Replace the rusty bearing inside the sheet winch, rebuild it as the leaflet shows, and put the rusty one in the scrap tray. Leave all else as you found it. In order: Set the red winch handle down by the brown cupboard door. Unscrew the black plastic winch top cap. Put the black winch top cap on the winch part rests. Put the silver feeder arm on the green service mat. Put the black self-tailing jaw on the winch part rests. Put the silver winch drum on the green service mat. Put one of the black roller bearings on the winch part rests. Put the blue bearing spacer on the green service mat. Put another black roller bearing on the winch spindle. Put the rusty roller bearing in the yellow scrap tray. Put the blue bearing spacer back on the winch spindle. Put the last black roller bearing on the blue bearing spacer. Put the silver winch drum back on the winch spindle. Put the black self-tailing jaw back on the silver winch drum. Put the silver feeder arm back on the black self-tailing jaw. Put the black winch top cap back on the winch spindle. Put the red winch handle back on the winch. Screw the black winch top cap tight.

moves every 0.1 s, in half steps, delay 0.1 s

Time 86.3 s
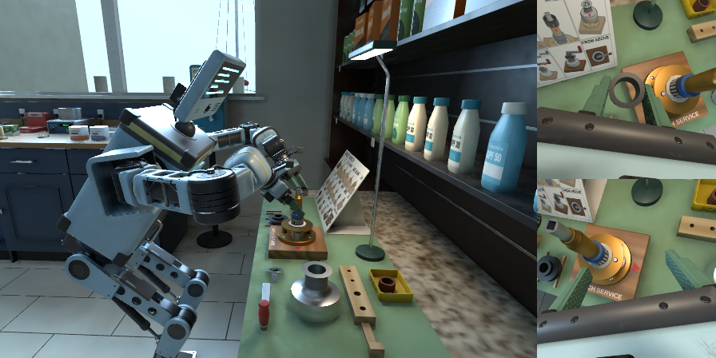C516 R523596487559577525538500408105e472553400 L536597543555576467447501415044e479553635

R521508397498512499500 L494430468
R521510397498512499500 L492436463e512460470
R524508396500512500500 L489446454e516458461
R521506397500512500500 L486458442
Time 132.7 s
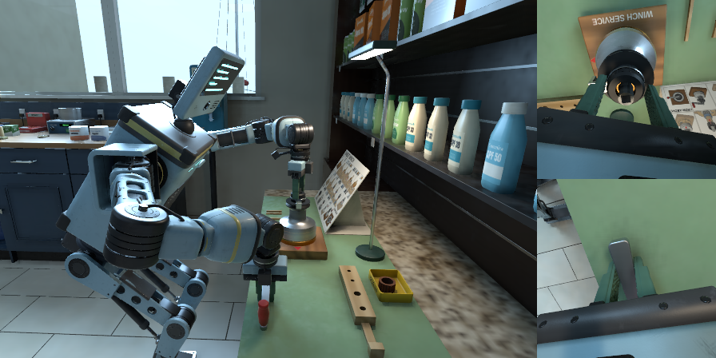C516 R499639433501599513600500495022e442563378 L527592513500600500529500596055e497544584

L500500500500390500500
L500498500499390502500
L500498500499388502500e496484499
L500500500500388500500
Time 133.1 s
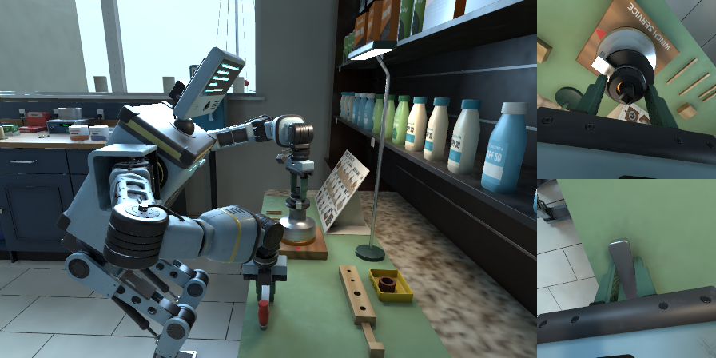C516 R499639433501599513600500495022e442563378 L527592513500600500458500591055e496542584

L500500500500396500500
L500500500500432500500
L500500500500472500460
L500500500500502500460
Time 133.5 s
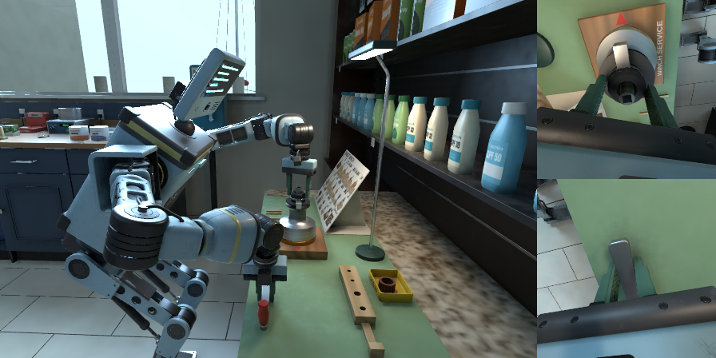C516 R499639433501599513600500495022e442563378 L527592513500600500408500540055e496539584

L500500500500526500460
L500500500500560500490e502506501
Re498502499 L500500500500588500490
L500500500500602500490e502510501
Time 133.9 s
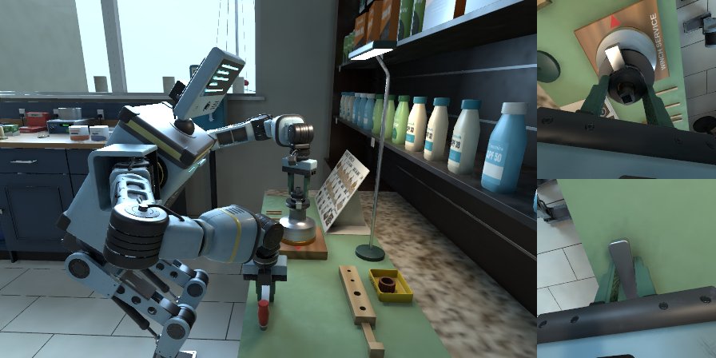C516 R499639433501599513600500495022e442563378 L527592513500600500424500565048e496540584

L500500500500606500500
L500500500500606500500e501510503
L499500502498606499500
L499500502498606499500e501504503
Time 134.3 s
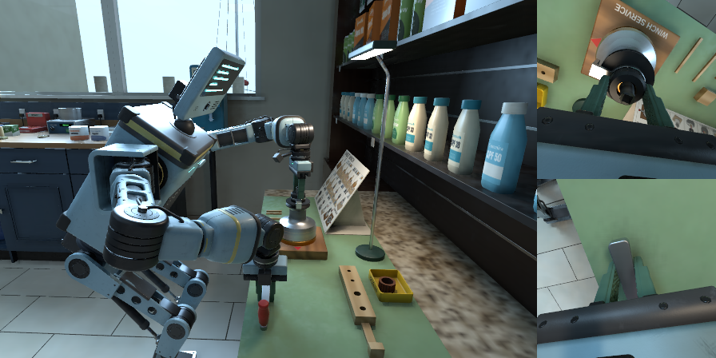C516 R499639433501599513600500495022e442564378 L527592513500600500493500600048e497543584

L499500502498606499500
L499500502498604499500
L499500502498604499500
L499500502498606499500e502506505
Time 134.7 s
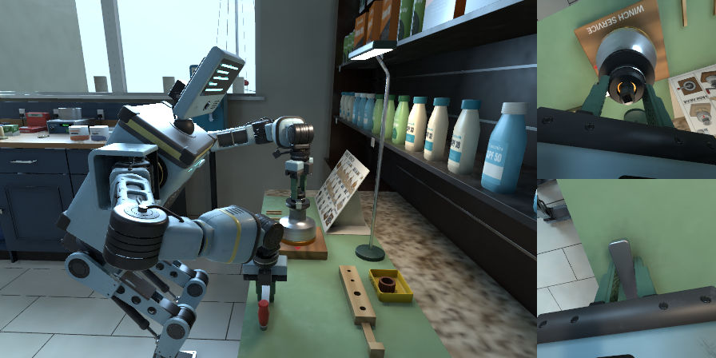C516 R499639433501599513600500495022e442563378 L527592513500600500565500576048e497544584

L499500504500606500500
L501500504500606500500
L501500504500606500500e501508504
L501500504500604500500
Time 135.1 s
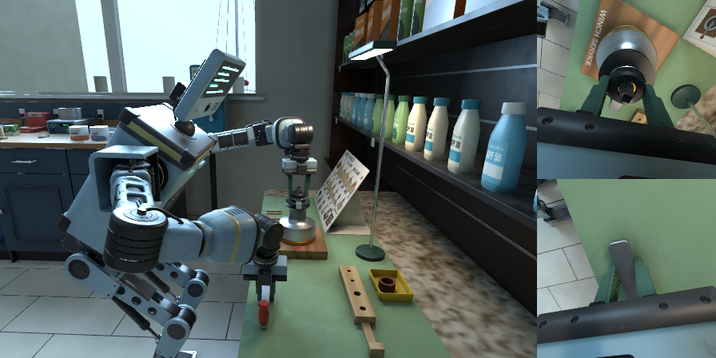C516 R499639433501599513600500495022e442564378 L527592513500600500600500506048e497547584

L501500504500600500500e499500502
L501500504500584500500
L502500505500566500500
L503500503500558500500
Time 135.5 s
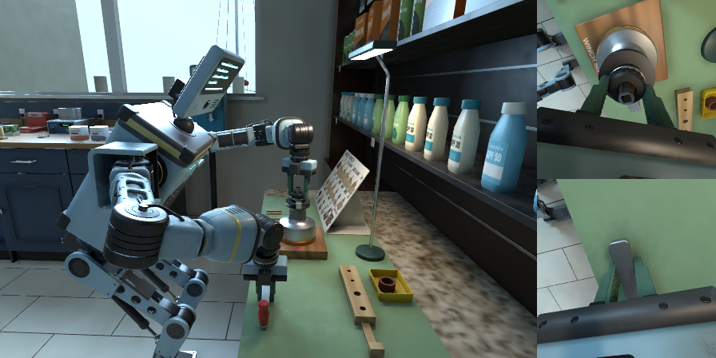C516 R499639433501599513600500495022e442563379 L527592513500600500581500442048e497547584

L503500503501556498500
L503500503501556498500
L503500503501556498500
L503500503501554498500e500496500
